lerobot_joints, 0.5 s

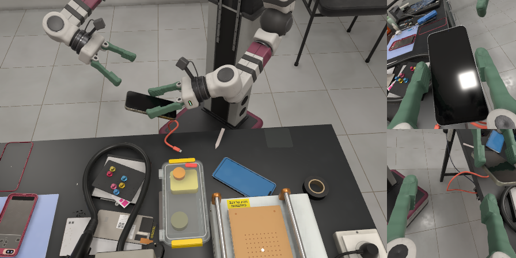R joints 35 8 34 -117 97 -121, 415 -34 131, -36 78 -51, 91 42 0, 95. L joints -4 7 73 -89 46 -107, 445 118 118, 67 -67 -32, -73 -68 -10, 69. Torso joints 840. Camera 813 581 755, -46 -40 -79, -65 76 0
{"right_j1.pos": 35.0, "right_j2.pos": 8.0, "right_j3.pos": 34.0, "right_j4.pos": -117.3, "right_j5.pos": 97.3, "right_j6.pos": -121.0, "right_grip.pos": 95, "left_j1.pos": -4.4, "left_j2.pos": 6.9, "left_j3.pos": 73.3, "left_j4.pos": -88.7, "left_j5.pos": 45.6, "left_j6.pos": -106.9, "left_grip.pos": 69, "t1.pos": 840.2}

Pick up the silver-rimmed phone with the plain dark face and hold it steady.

{"right_j1.pos": 35.0, "right_j2.pos": 8.0, "right_j3.pos": 33.9, "right_j4.pos": -117.3, "right_j5.pos": 97.2, "right_j6.pos": -121.1, "right_grip.pos": 95, "left_j1.pos": -8.7, "left_j2.pos": 7.8, "left_j3.pos": 74.3, "left_j4.pos": -95.6, "left_j5.pos": 63.1, "left_j6.pos": -106.7, "left_grip.pos": 60, "t1.pos": 840.3}
